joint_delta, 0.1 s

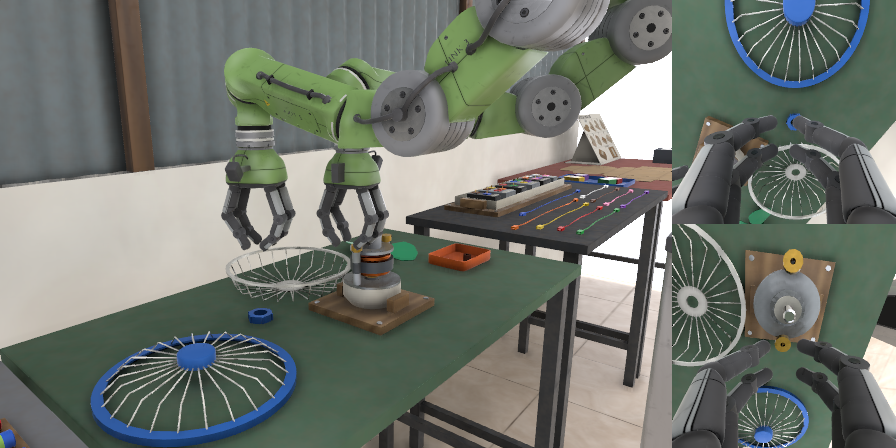R joints -39 -6 45 65 134 129 -15, 409 66 911, 0 0 -100, -99 -13 0, 29, tips 18 -22 147, 18 22 146, -18 22 146, -18 -22 147. L joints 1 -8 45 69 130 134 -27, 490 205 923, 0 0 -100, 91 41 0, 16, tips 19 17 146, 18 -15 145, -18 -14 145, -18 15 145. Torso joints 821. Base. Camera -145 733 1143, 65 -73 -23, -75 -66 -1

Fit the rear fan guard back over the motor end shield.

R515490559497445581471485t500509497i500487496m500488496r500513496 L479597401473540439741505t500502501i500496502m500496502r500505502 B500500500
